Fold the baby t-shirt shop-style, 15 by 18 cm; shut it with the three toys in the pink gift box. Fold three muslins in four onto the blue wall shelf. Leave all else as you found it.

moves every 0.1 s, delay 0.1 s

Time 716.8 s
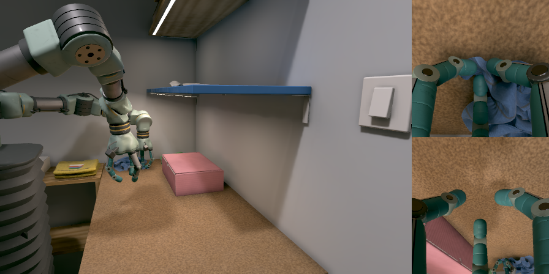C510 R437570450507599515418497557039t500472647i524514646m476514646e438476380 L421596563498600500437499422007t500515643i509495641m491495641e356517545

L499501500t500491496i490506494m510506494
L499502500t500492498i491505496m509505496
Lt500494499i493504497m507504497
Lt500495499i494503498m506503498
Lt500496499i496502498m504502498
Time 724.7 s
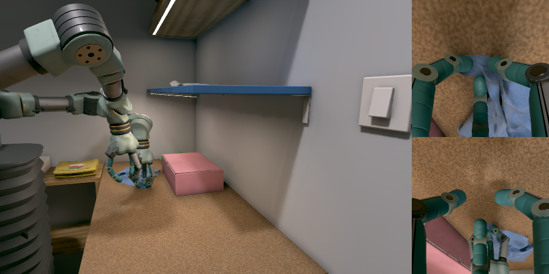C510 R437570450507599515418497557039t500472647i524514646m476514646e438475380 L436595499502600495418498443021t500519646i517490646m486492645e374515532

Li503498500m489494503
L498501500t500509501i504498500m487492503
Li502499500m488493503
Lt500509500i503498500m486492502
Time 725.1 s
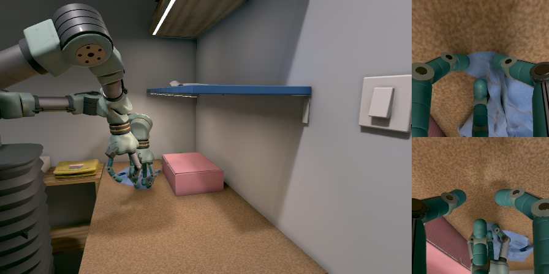C510 R437570450507599516418497557039t500472647i524514646m476514646e438475380 L436595499502600495418498443033t500527647i521488646m480488646e374515532

Lm487493503
Lt500502500i504498500m485492503
Lt500497500
Lm487493503
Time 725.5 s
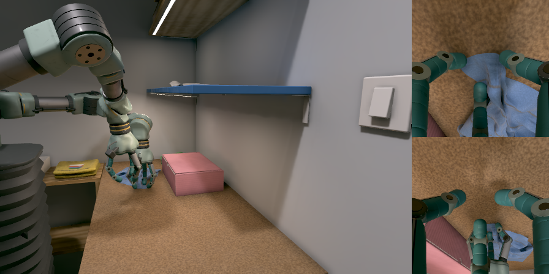C510 R437570450507599516418497557039t500472647i524514646m476514646e438476380 L436595499502600495418498443043t500532647i524486647m475485646e374515532

L498501502500500501500t500497499i496502499m499500501
Lt500495498i490505497m507504499
Li491505497m507505498
Li495503499m505503499
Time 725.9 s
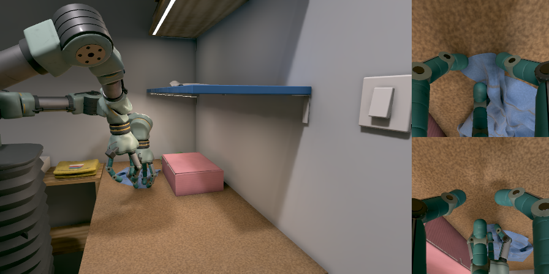C510 R437570450507599515418497557039t500472647i524514646m476514646e438476380 L436595499501600495418498443035t500527646i519489645m477486645e374515531

Li500500501m502502500
Lt500501500m499500501
Lt500501501i502499501
L499500499m498500501
Lt500501501
L499496499i501499501
L499489499m498499501
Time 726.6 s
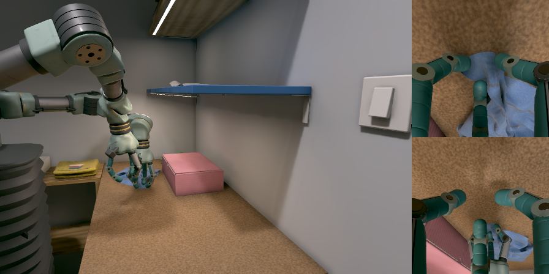C510 R437570450507599515418497557039t500472647i524514646m476514646e438475380 L436595500501600495418498443032t500527646i518489646m480488645e374515532

L498478501
L496466504500499499500t500502500i506497500m496498501
L489460511500496500500i506497500
L480461522500491500500
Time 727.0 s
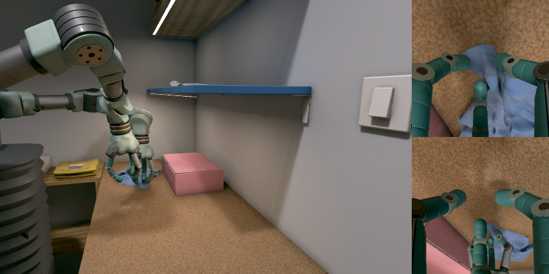C510 R437570450507599515418497557039t500472647i524514646m476514646e438475380 L435588500501600495418498442035t500528646i520488646m478487646e373510533

L471468529500487501500
L467476530500485501500
L463484527500484501500
L460488524500483501500
